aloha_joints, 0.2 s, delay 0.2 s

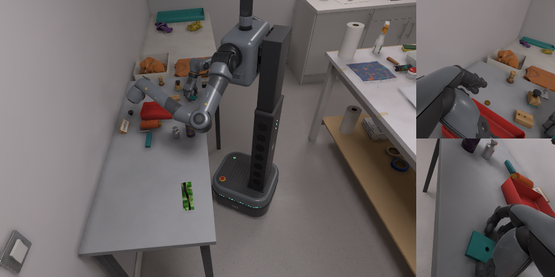R joints 23 37 -57 119 50 -60 -18, 391 32 880, 0 1 -100, 9 100 1, 30, tips 18 15 108, 27 78 109, 6 44 75, -13 40 67. L joints -6 56 14 114 102 -68 12, 483 292 1062, -19 -71 -67, -97 26 0, 96, tips 17 13 122, 29 -106 123, 6 -107 125, -18 -107 121. Torso joints 744. Base. Camera -394 1221 1873, 36 -62 -69, -89 -45 -6
[-0.110, 0.970, 0.236, 1.995, 1.784, -1.193, 0.210, 1.00, 0.017, 0.013, 0.122, 0.029, -0.106, 0.123, 0.006, -0.107, 0.125, -0.018, -0.107, 0.121, 0.397, 0.644, -0.996, 2.083, 0.867, -1.052, -0.316, 0.31, 0.018, 0.015, 0.108, 0.027, 0.078, 0.109, 0.006, 0.044, 0.075, -0.013, 0.040, 0.067, 0.744, 0.000, 0.000, 0.000]

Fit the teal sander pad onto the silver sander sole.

[-0.109, 0.970, 0.236, 1.995, 1.784, -1.193, 0.210, 1.00, 0.017, 0.013, 0.122, 0.029, -0.106, 0.124, 0.006, -0.107, 0.125, -0.018, -0.107, 0.121, 0.396, 0.644, -0.995, 2.082, 0.868, -1.050, -0.317, 0.23, 0.018, 0.020, 0.108, 0.027, 0.073, 0.109, 0.006, 0.044, 0.075, -0.013, 0.040, 0.066, 0.744, 0.000, 0.000, 0.000]
